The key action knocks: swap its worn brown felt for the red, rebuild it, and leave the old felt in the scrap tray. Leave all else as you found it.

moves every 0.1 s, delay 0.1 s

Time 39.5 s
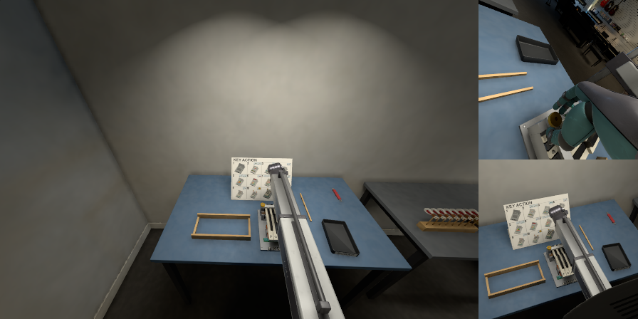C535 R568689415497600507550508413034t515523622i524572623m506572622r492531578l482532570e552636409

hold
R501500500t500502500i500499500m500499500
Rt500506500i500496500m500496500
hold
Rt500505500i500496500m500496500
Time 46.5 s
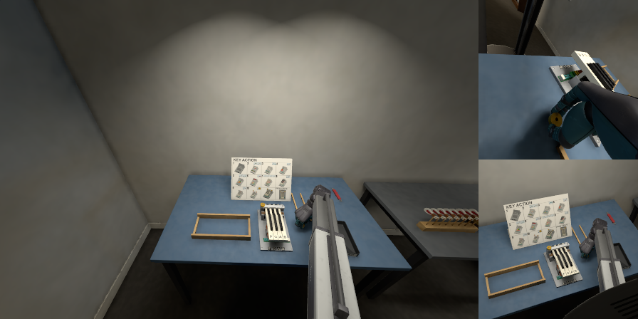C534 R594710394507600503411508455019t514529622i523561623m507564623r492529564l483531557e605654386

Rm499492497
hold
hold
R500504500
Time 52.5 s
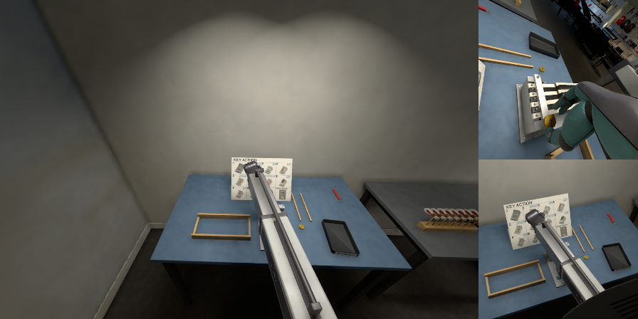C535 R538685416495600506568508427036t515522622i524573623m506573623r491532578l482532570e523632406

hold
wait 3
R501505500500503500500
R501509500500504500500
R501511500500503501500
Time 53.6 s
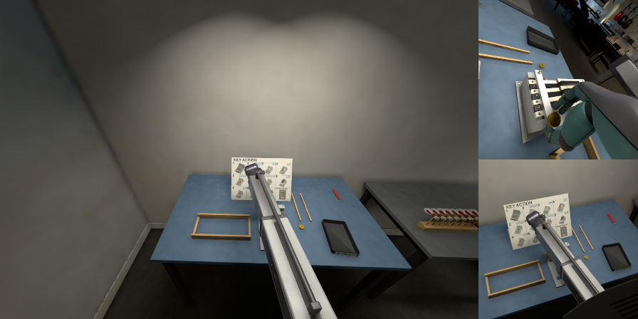C534 R538689416495600506565508424036t515522622i524573623m506573623r491532578l482532570e524636407

Rt500502500i500495500m500498500
Rt500505500i500492500m500495500
Rt500505500i500491500
Rt499505500i500491499m500495500
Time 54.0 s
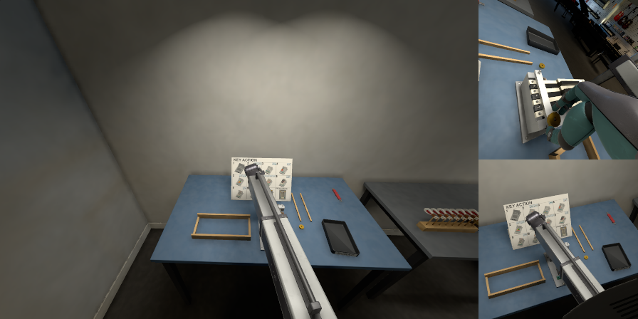C534 R538689416495600506565508424028t516525622i524567623m506569623r491532578l482532570e524636407

Rt499505500i500493499m500495500
Rt500499500i500499500m500495500
Rm500495500
Rm500495500
Rt500508498i499496499m500498499r500499499
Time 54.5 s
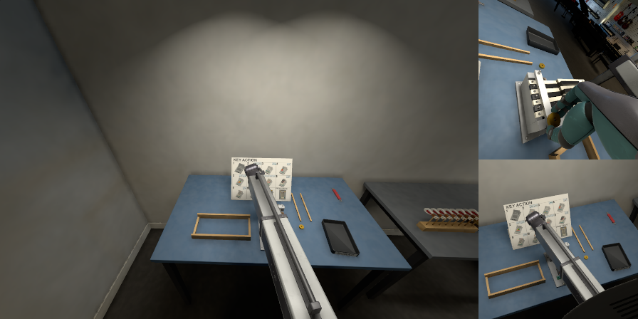C534 R538689416495600506565508424023t515525622i524563623m506563623r491532578l482532570e524636407

Rt501517495i499492498m500494497r500499496l501499497
Rt501520494i498490498m500492496l501499496
Rt501517495r500499496l502499496
R501500501500498500500r500499496l502499496
R501500501500489500500t501517495i499490498r500499496l501500496
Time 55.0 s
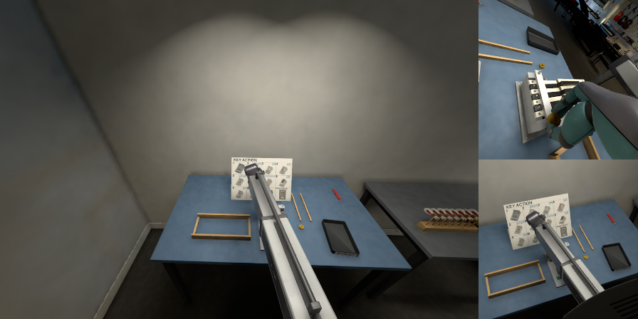C535 R538689416495600506565508424020t516528622i523562623m506563623r492531575l483531566e524636407

R501500501500478500500r500499496l501499496
R501501501500464500500t502519493i499490497m500491496r500499496l501499496
R500501501500454501500t502518494i498491498m500492496r500499496l501500496
R500500501500449500500t502520493i498490497m499491496r500499496
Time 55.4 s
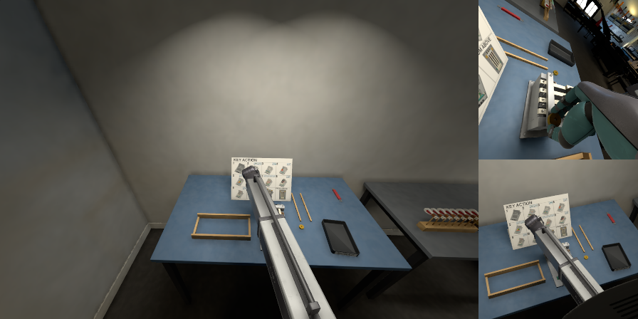C534 R538689416493600504589508455019t515528622i524562623m506563623r492529570l484530561e521636401

R501500501500447500500t502521493i498488497m499489496r500499496
R501501501501447500500t501522492r500500496l500500498
R500500501501447500500r500500496
R500500501501447500500t501523492
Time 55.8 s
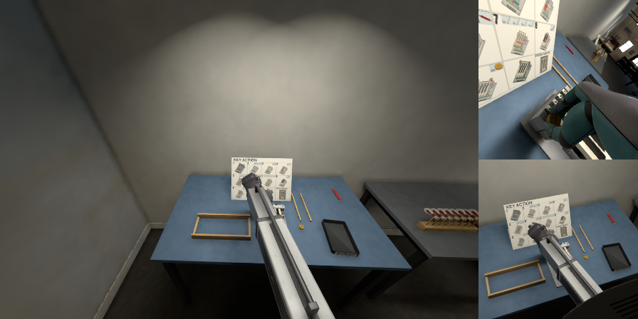C534 R537689412493600497595508529019t516528622i524561623m506562623r492529566l484531557e520636380

R500501501500447501500
R500501500500447501500
R500501500501447501500
R500501500501448501500
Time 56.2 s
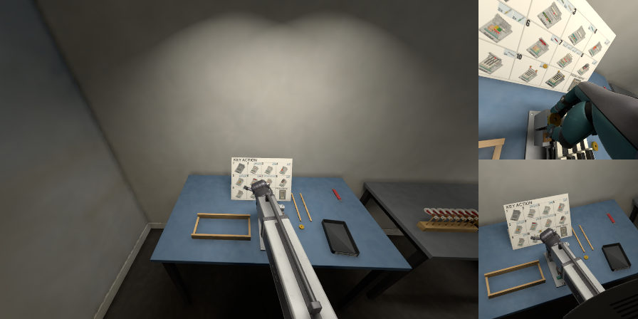C534 R538689417497600492548509587019t515528622i525561623m506563623r492528565l483530556e531636371

R500501500501448501500
R501501500500447502500
R501501499500447502500
R501500500500447502500
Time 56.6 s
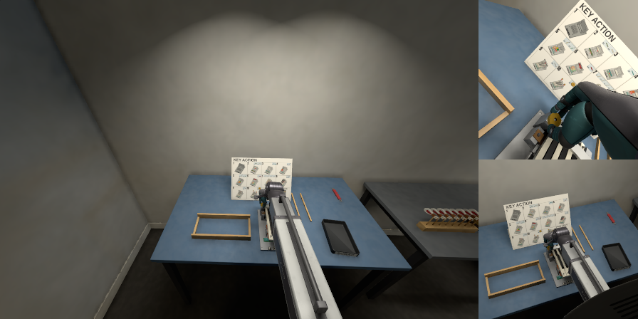C534 R537689417503600492475509596019t515528622i525561623m506563623r492528565l483530556e545636370

R501500500500447502500
R501501500500447501500
R501501500500447501500
R502500500499447501500t503523491i497489497r500500498
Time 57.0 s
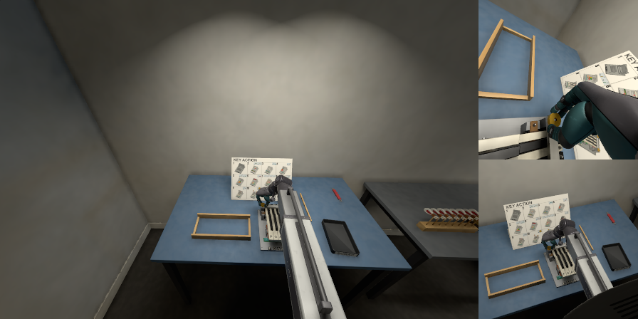C534 R537689416509600497415509552019t515528622i525561623m506563623r492528565l483530556e556636380

R502500500499447501500
R502501500499448501500
R502501500498447501500
R502501501498447500500
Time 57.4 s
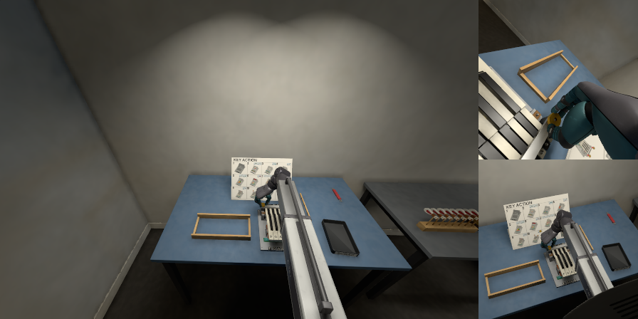C534 R537689416508600504403509479019t516529622i524561623m506563623r492528565l483530556e559636397

R502501501499449500500
R501500501499457500500
R501501501498469500500
R501501501499483500500
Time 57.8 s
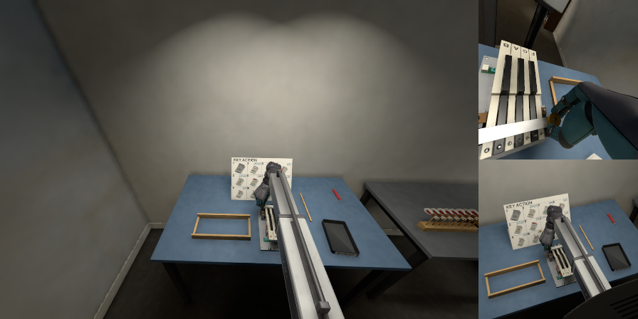C534 R538689416505600507437509423019t516529622i524562623m506563623r492528565l483530556e551636410

R501501501499494500500
hold
hold
hold
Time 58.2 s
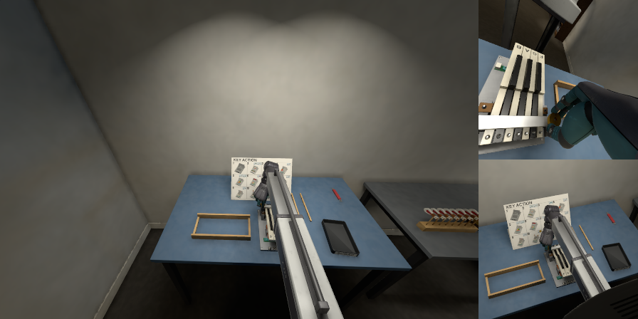C534 R538689416504600507444508417019t516529622i524562623m506563623r492528565l483530556e548636413

Rt500511497i499494499m500495498r500500499
Rt500501500i500501500m500501500r499500500
Rt500499500r499500500
Rm500501500r500500499
Rt500500499i500501500r500500499
Rt500499500m500501500
Rt500496500i500505500m500505500r500500501l500500501
Rt499493500i499510499m500509499r500501506l499500505
Rt499495500m500507500l500499507
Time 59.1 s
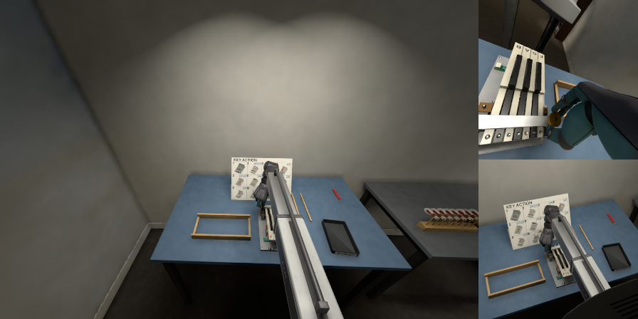C534 R538690416504600507444508417028t516524622i524566623m506567623r492528566l483530557e548637413

Rt499499500i500504499m500503500r500500506l500501509
Rt500502500r499502507l500501507
Rt500502500r499502505
R501499501500506500500r499502504
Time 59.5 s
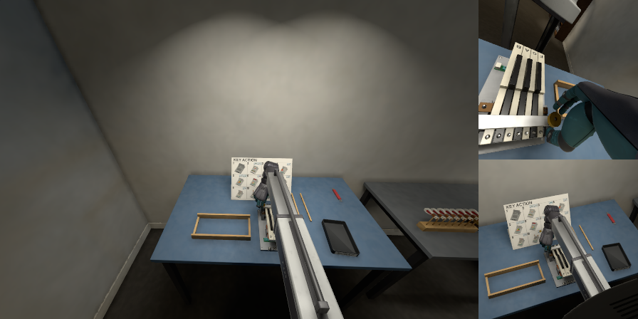C534 R538690416504600507444508417035t515522622i524573622m506572623r492530575l483531566e548637413

R500498501500516500500l500501502
R500498501500529500500l500501502
R500499501500541500500l500501502
R500500500500549500500l500501502
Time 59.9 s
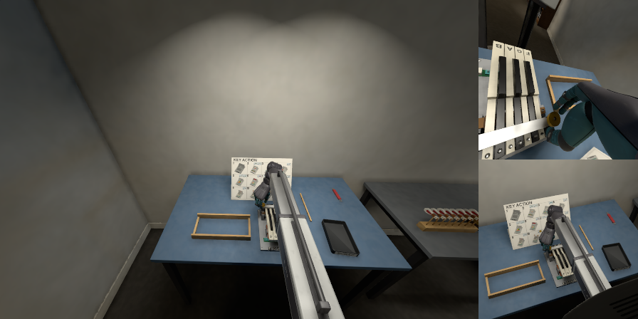C535 R537689416507600505422508438035t515523622i524572623m506572623r491531578l482532568e552636410

R501500500501552500500l500501502
R500499501501553500500
R501499501501553500500
R501500501501553500500l500500501
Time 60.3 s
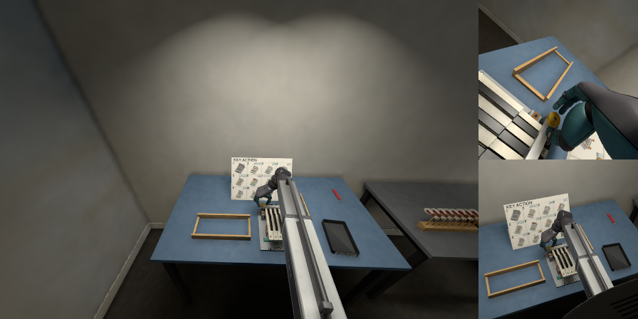C534 R537689416509600499401509508035t515523622i524572623m506572623r491531578l482532570e559636396

R501500501501553500500
R501500501501553500500
R501500501501552500500
R501500501501553499500
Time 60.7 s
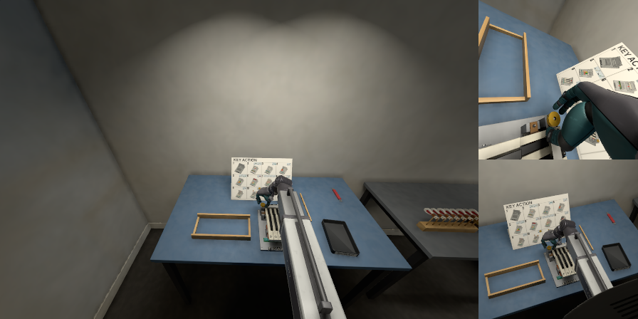C534 R538689416506600493434509575035t515523622i524572623m506572623r491531578l482532570e556635379

R501500500501553499500
R501500500501552499500
R501500500501553499500
R500500501501553498500
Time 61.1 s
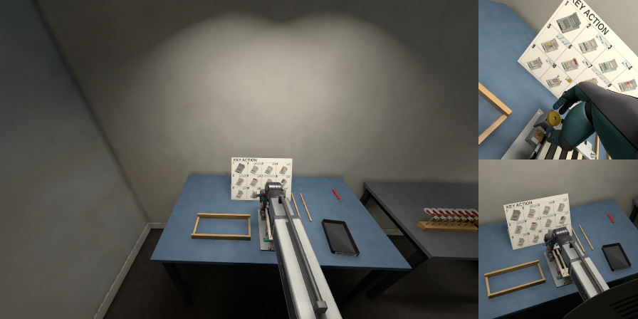C534 R538689416499600491504509600035t515523622i524572623m506572623r491531578l482532570e544635369

R501500501500553498500
R501499501500552498500
R501499500500553498500
R501500500500553498500
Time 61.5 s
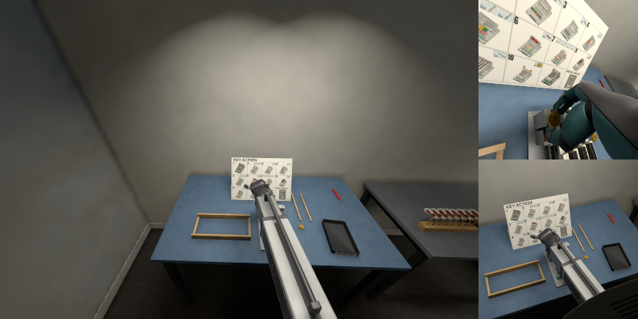C534 R538689416494600494572509569035t515523622i524572623m506572623r491531578l482532570e530635372

R501500500500553499500
R501500500499553499500
R501500500499553499500
R500500500499553499500
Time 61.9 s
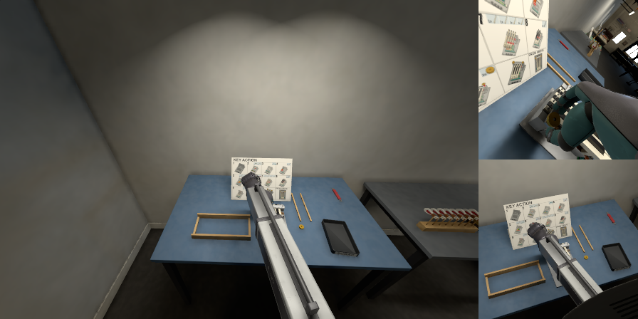C534 R537689412492600501600508500035t515523622i524572623m506572623r491531578l482532570e519635381

R500500500499553500500
R500500500498547500500
R501500500498536500500
R500501500499524500500
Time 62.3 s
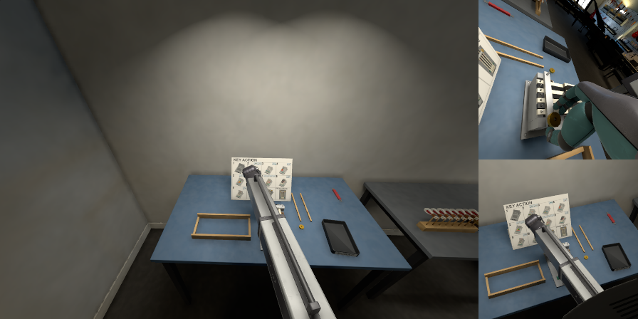C534 R538689416494600506576508435035t515523622i524572623m506572623r491531578l482532570e522636402

R500500500499511500500
hold
hold
hold
Rt500503500i500499500m500496500
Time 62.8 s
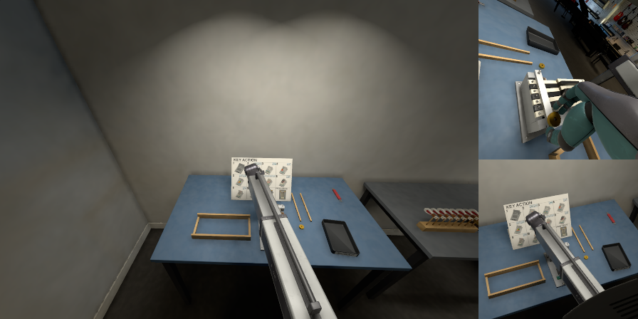C534 R538689416495600506565508424035t515523622i524572623m506572623r491531578l482532570e524636407

Rt500505500i500498500m500495500
Rm500495500
Rt499504500i500498500m500495500
Rt499504500i500498500m500495500
Rt500499500i500498501m500495500
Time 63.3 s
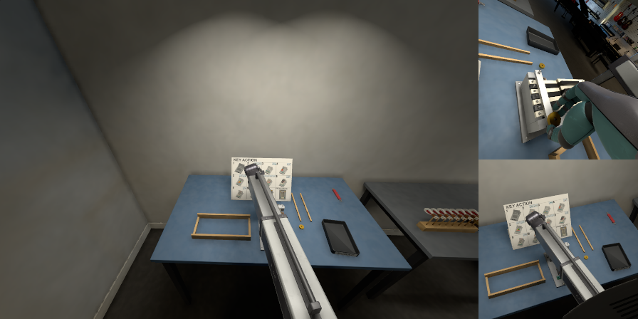C534 R538689416495600506565508424026t515527622i524570622m506566623r491531578l482532570e524636407

Rt500499500m500499500
Ri500496500m500500499
Ri500493499
Ri500492499
